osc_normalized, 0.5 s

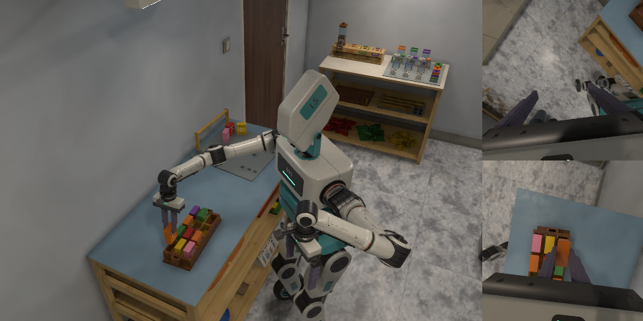R 635 -162 165, 12 10 -99, 68 -73 0, 29. L 330 399 376, 0 0 -100, 0 -100 0, 128. Base. Camera 830 1096 1481, -31 -73 -61, -91 41 -2

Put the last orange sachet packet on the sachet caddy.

[0.010, 0.001, -0.168, 0.090, -0.079, 0.002, 0.58, 0.000, 0.000, 0.000, 0.000, 0.000, 0.000, -1.00, 0.000, 0.000, 0.000]
